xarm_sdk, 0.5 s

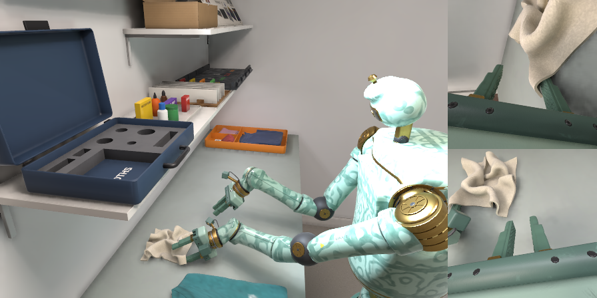R 641 -136 901, 70 15 -70, 27 -96 6, 25. L 724 76 845, 87 31 -38, -35 -13 -93, 62. Base. Camera 386 900 1606, 20 -90 -38, -98 -21 0
right.set_servo_cartesian([641.3, -135.8, 901.2, 175.3, -45.3, 18.9])
right.set_gripper_position(195)
left.set_servo_cartesian([724.3, 76.1, 844.9, -112.1, 0.0, -70.7])
left.set_gripper_position(479)
base.move(0.0, 0.0, 0.0)

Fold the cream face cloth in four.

right.set_servo_cartesian([641.2, -135.8, 901.1, 175.3, -45.3, 18.9])
left.set_servo_cartesian([724.5, 76.8, 841.5, -115.1, 0.2, -70.7])
left.set_gripper_position(288)
